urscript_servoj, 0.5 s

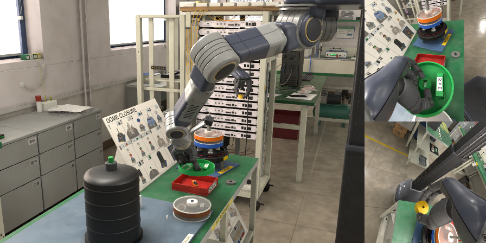R joints 54 86 -105 66 111 -107 -149, 410 -363 287, 0 0 -100, -95 32 0, 24, tips 15 25 124, 24 64 125, 6 63 125, -10 43 56, -22 42 51. L joints 58 75 -135 80 -31 32 108, 388 192 126, -30 -22 -93, -59 80 0, 13, tips 18 -27 107, 17 -65 108, 6 -44 65, -10 -41 58, -21 -39 53. Torso joints 770. Base. Camera -111 1341 611, 42 -87 -25, -90 -44 0
servoj([0.9432, 1.5005, -1.8296, 1.1457, 1.9374, -1.8667, -2.6032]) # right
rq_move(192) # right
set_thumb([0.015, 0.025, 0.124]) # right
set_index([0.024, 0.064, 0.125]) # right
set_middle([0.006, 0.063, 0.125]) # right
set_ring([-0.010, 0.043, 0.056]) # right
set_little([-0.022, 0.042, 0.051]) # right
servoj([1.0127, 1.3113, -2.3623, 1.3900, -0.5418, 0.5543, 1.8919]) # left
rq_move(222) # left
set_thumb([0.018, -0.027, 0.107]) # left
set_index([0.017, -0.065, 0.108]) # left
set_middle([0.006, -0.044, 0.065]) # left
set_ring([-0.010, -0.041, 0.058]) # left
set_little([-0.021, -0.039, 0.053]) # left
set_torso([0.770])
set_base([0.000, 0.000, 0.0000])

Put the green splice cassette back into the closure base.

servoj([0.9461, 1.5034, -1.8278, 1.1500, 1.9393, -1.8682, -2.6016]) # right
rq_move(232) # right
set_thumb([0.017, 0.042, 0.120]) # right
set_index([0.022, 0.053, 0.122]) # right
set_middle([0.006, 0.058, 0.123]) # right
set_ring([-0.011, 0.043, 0.056]) # right
set_little([-0.021, 0.042, 0.051]) # right
servoj([0.7009, 1.4580, -2.2956, 1.4707, -0.5016, 0.4871, 2.1086]) # left
rq_move(255) # left
set_thumb([0.018, -0.035, 0.103]) # left
set_index([0.020, -0.055, 0.104]) # left
set_middle([0.006, -0.045, 0.062]) # left
set_ring([-0.010, -0.042, 0.056]) # left
set_little([-0.021, -0.040, 0.052]) # left
set_torso([0.769])
